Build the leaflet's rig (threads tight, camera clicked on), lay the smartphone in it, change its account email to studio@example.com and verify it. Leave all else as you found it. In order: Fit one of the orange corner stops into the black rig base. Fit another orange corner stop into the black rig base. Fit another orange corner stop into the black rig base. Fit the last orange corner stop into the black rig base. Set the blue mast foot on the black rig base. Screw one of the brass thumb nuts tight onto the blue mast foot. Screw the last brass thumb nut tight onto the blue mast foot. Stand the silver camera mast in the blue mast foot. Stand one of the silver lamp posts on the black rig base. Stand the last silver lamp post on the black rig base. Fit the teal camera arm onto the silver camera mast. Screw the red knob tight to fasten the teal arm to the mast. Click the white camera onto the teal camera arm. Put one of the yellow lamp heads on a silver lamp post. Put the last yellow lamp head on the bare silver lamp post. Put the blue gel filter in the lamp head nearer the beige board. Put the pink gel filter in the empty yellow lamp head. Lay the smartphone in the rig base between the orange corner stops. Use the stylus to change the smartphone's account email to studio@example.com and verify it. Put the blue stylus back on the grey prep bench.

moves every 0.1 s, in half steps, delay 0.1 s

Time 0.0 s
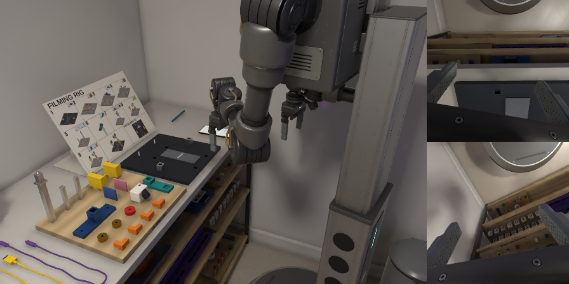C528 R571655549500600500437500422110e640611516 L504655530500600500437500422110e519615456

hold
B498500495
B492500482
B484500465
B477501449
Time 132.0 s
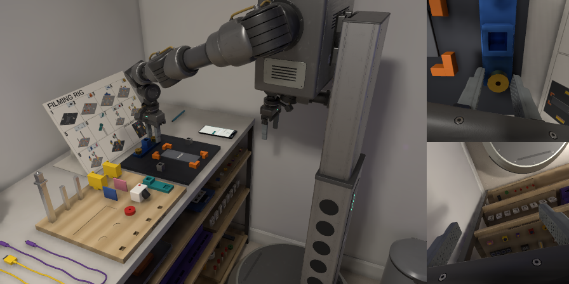C528 R556672584500600500448500414110e630628560 L433668567500600500415500552037e460577517

L500500500500384500500
L500500500500384500500
L500500500500382500500
L500500500500384500500
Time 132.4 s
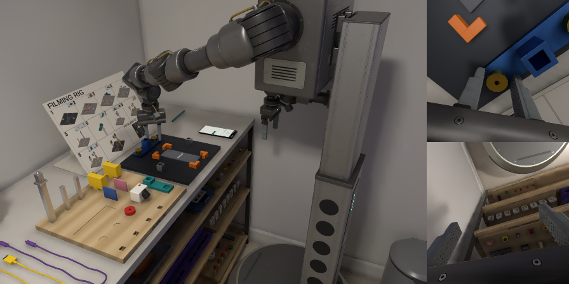C528 R556672584500600500448500414110e630628560 L433668567500600500405500468037e460580516

L500500500500384500500
L500500500500382500500
L500500500500390500500
L500500500500430500500
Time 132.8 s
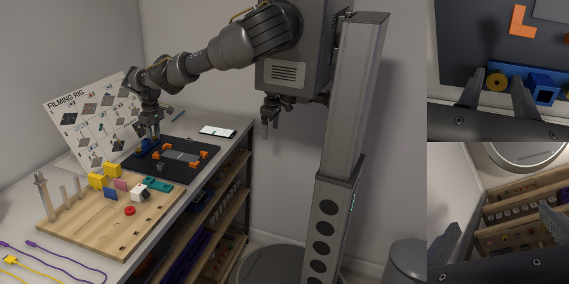C528 R556672584500600500448500414110e630628560 L433668567500600500462500408037e461582515

hold
hold
hold
L500500500501544501463
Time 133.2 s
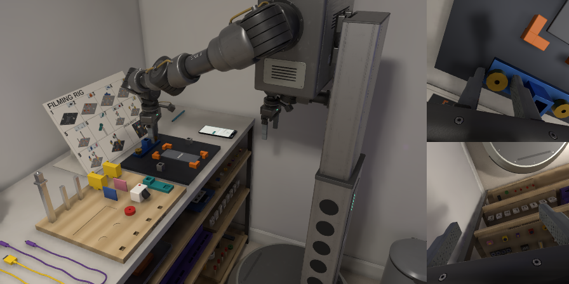C528 R556672584500600500448500414110e630628560 L433668567500600500481500402037e461583514

L500500500501590499500
L500498500500610500500
L499498499500610500500
L499498499500610500500
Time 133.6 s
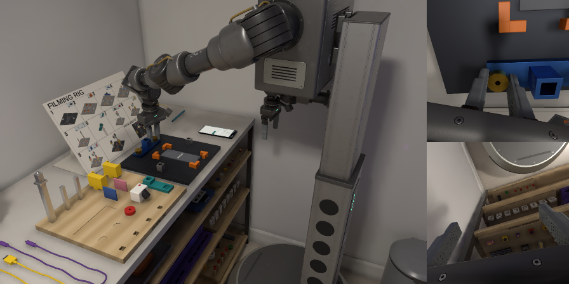C528 R556672584500600500448500415110e630628560 L433669567500600500427500431026e461582515

L499498499500608500500
L499498499500610500500
L499498499500612500500
L499498499500612500500
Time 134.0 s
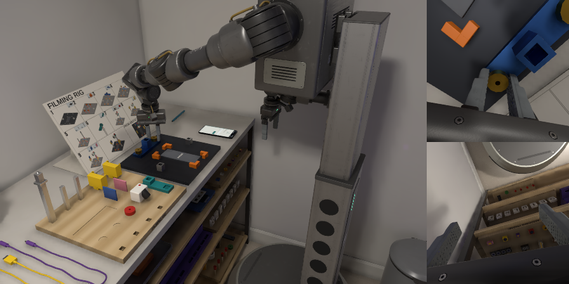C528 R556672584500600500448500414110e630628561 L433669567501600500400500504026e461580516

L499498499499610501500
L499498499499608501500
L499498499500610500500
L499498499500610500500
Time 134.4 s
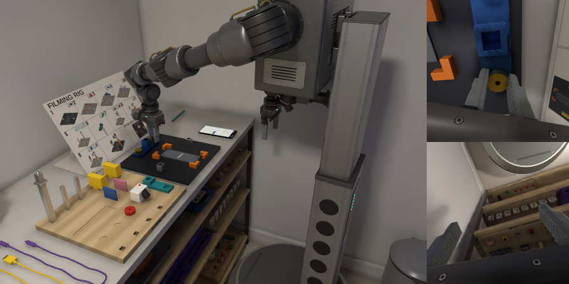C528 R556672584500600500448500414110e630628561 L433669567501600500435500576026e461577518

L499498499501608501500
L499498499501610501500
L500498497500610500500
L500498497500610500500
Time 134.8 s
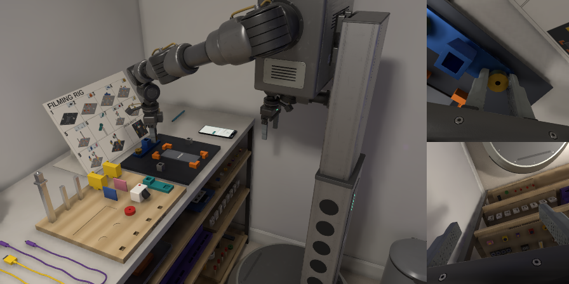C528 R556672584500600500448500414110e630628561 L433669567500600500510500600026e461576519

L499498499500606500500
L500498497500584500500
L500498497500560500500
L500498497500552500500e490488496
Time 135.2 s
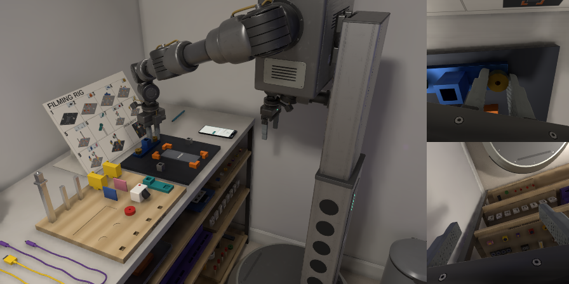C528 R556672584500600500448500414110e630628561 L433669567500600500570500571026e460574520

L500498497500550500500
L500498497500548500500
L500498497500546500500
L500498497500548500500
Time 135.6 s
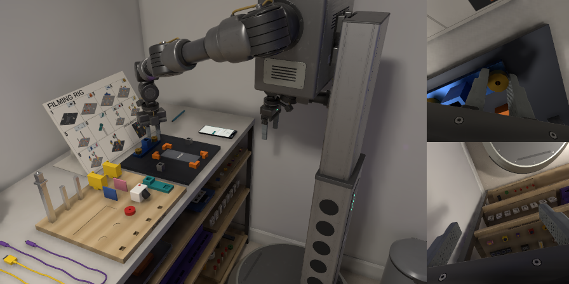C528 R556672584500600500448500414110e630628561 L433669567500600500591500541026e459572519

L500498497500548500500
L500498497500548500500
L500498497499548501500
L500498497499538501500
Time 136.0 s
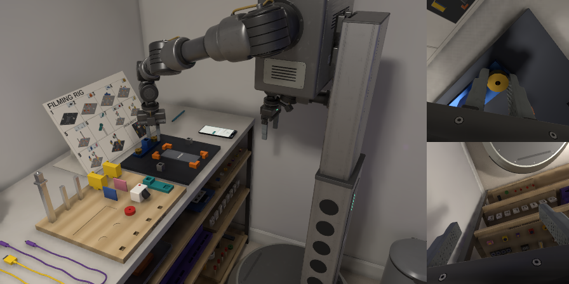C528 R556672584500600500448500414110e630628561 L433669567500600500600500508026e458571519

L499498499500526500500
L500498500500520500500
L499498501501520501500
L499498501501518501500
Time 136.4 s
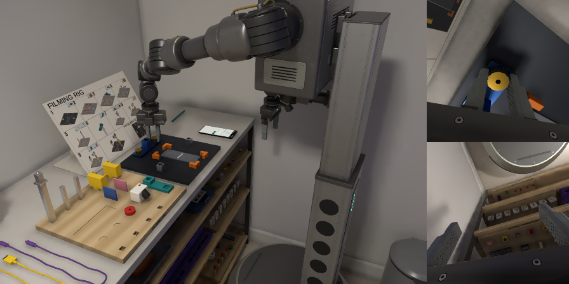C528 R556672584500600500448500414110e630628561 L433669566500600499600500490027e458570519

L500498500500518500500
L500498500500518500500
L500498500500518500500
L500498500500518500500
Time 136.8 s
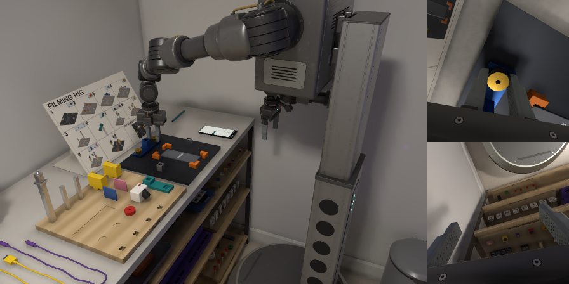C528 R556672584500600500448500414110e630628561 L433669567500600500598500478027e458569519

L500498500500518500500
L500498500500518500500
L500498500500520500500
L500498500500530500500
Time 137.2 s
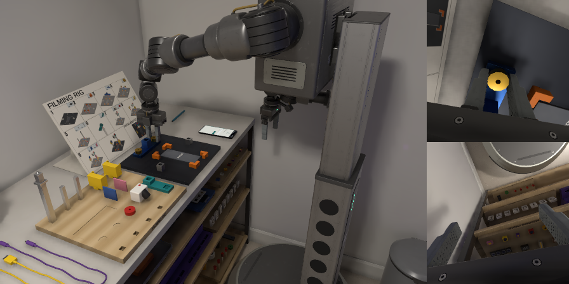C528 R556672584500600500448500414110e630628561 L433669566500600500594500466027e457568519

L500498500500542500500
L500500500500548500500
L500500500500548500500
L500500500500552500500
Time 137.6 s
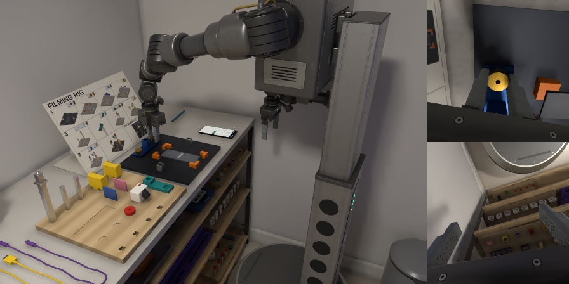C528 R556672584500600500448500414110e630628561 L433669567500600500580500441025e457567520

L500500500500494500500
hold
hold
hold
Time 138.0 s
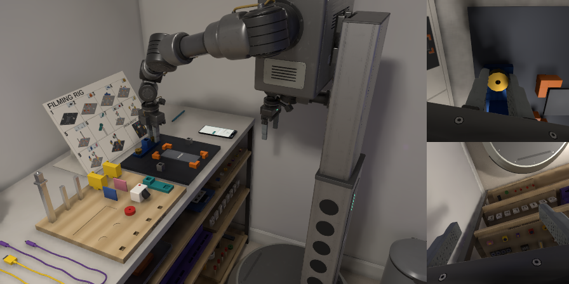C528 R556672584500600500448500414110e630628561 L433669567500600500578500438025e457566520

hold
L499500499500502500500
L499500499500508500500
L499500499500514500500
L499500499500516500500
L500500500500512500500
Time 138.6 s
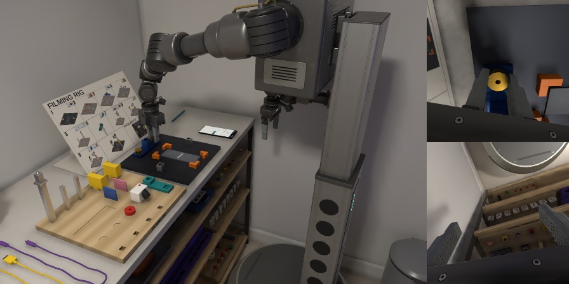C528 R556672584500600500448500414110e630628561 L433669567500600500576500435025e457566520

hold
hold
L500500500500506500515
hold
hold
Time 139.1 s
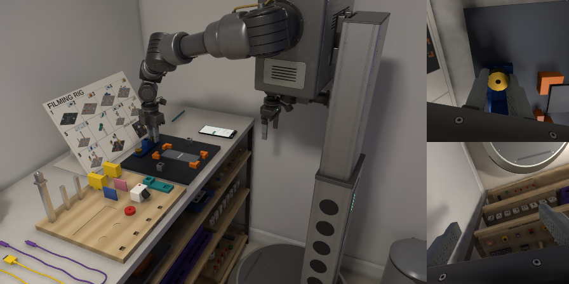C528 R556672584500600500448500414110e630628561 L433669567500600500574500433025e457566520

hold
hold
hold
L500486500
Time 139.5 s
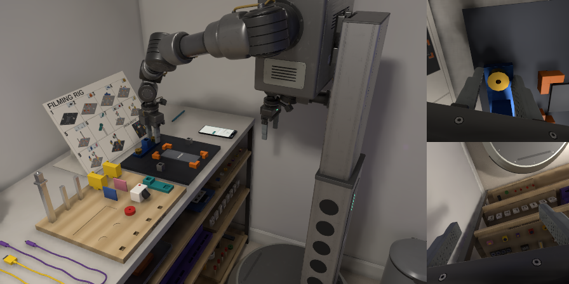C528 R556672584500600500448500414110e630628561 L433669567500600500573500431040e457566520

L500462500
L497444494500498500500
L495438486500494500500
L485444467500486500497
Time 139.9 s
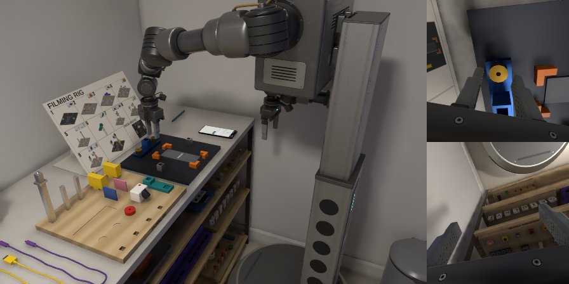C528 R556672584500600500448500414110e630628561 L433662566500600500573500432040e453560518

L473456443500474500500
L461466419499464499500
L451466400499456499500
L447464393501452499500
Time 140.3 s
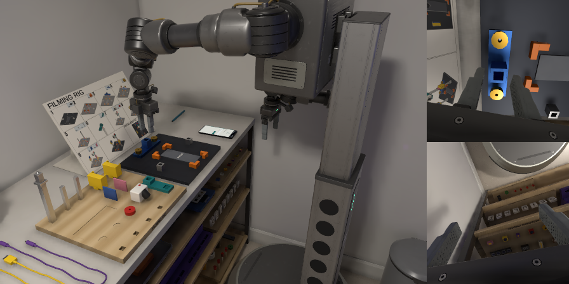C528 R556672584500600500448500414110e630628560 L427652555499600500584500445037e444552504

L447460393501452499500
L450462393500452500500
L450462393499452501500
L448462394499452499500
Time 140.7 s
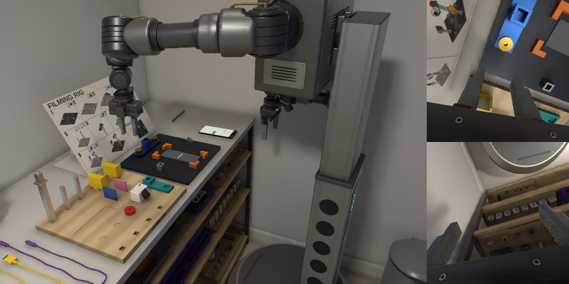C528 R556672584500600500448500414110e630628560 L416644532500600500598500478037e435547481

L447460393499452499500
L448460394500452500500
L448462391500452500500
L450462393500452500500
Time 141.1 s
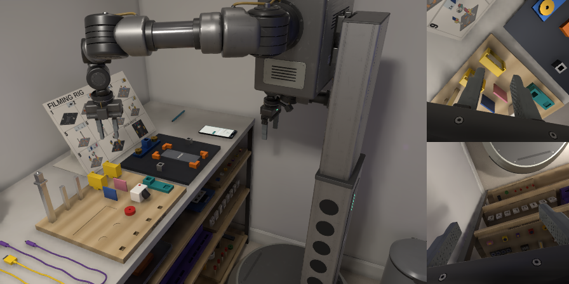C528 R556672584500600500448500414110e630628560 L404635509500600500599500514037e432542461

L448460394500452500500e507466435
L447462393500452500500e510464446
L447462393500452500500e509476449
L450462393499452499500
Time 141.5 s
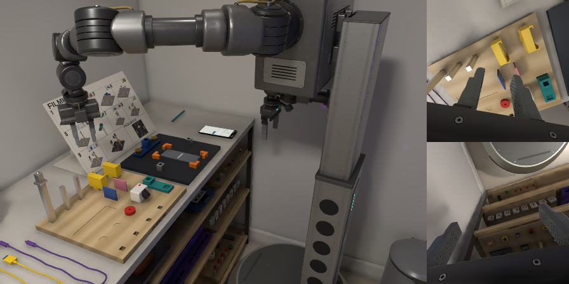C528 R556672584500600500448500414110e630627560 L393627486500600501588500548037e434536446

L448460394499452501500
L450462396499452501500e506480486
L452466401499456499500
L456474417499462501500
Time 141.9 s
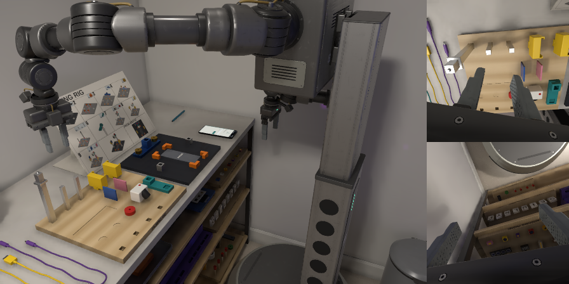C528 R556672584500600500448500414110e630628560 L382619463500600500565500576037e435533439

L467496437499472501500
L478520457499482501500
L488536479500490500500
L496536493
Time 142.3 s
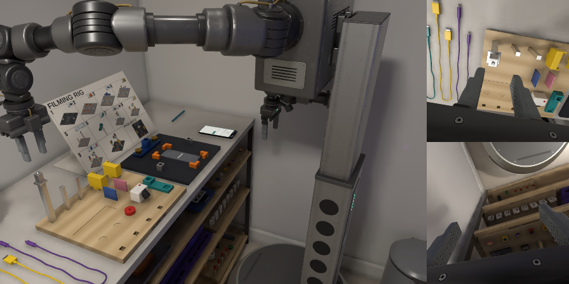C528 R556672584500600500448500414110e630628561 L375618449500600500547500588037e435535442

hold
L500504500499500501500
hold
hold
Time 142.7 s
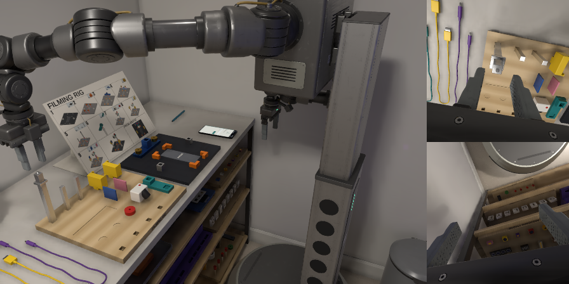C528 R556672584500600500448500414110e630628561 L374622448500600500545500589037e434538443

L501518499500496500500
L501534499500494500500
L501542499
L499540501499498501500
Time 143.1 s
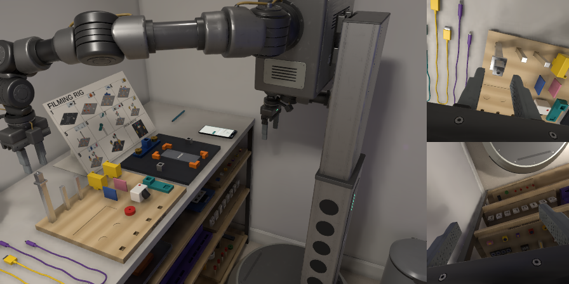C528 R556672584500600500448500414110e630628561 L375626448500600500543500590037e434540443

L501536501
L501532501
L500518500
hold
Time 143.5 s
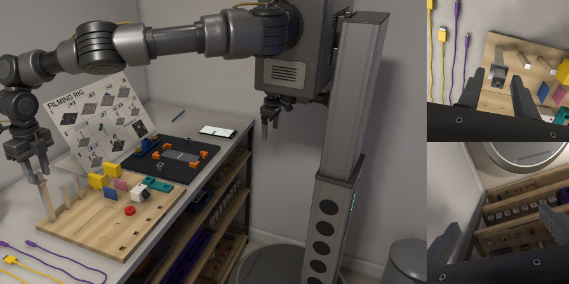C528 R556672584500600500448500414110e630628561 L375634448500600499542501591037e434545444

hold
L500500500500500500463
hold
L501500501
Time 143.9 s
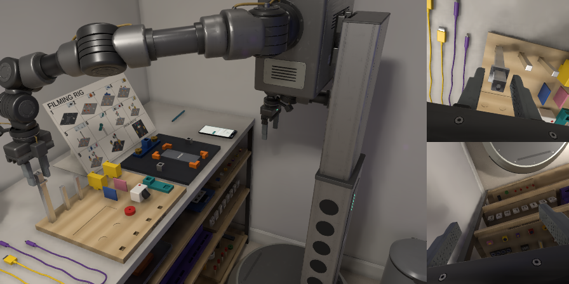C528 R556672584500600500448500414110e630628561 L375635448500600499542501591037e434546445

hold
hold
hold
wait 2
L500480500
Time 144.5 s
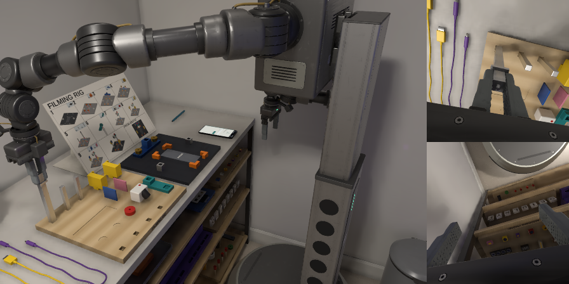C528 R556672584500600500448500414110e630628561 L375635448500600499542501591015e434546444

L500458500
L500434500
L503416500
L506400506
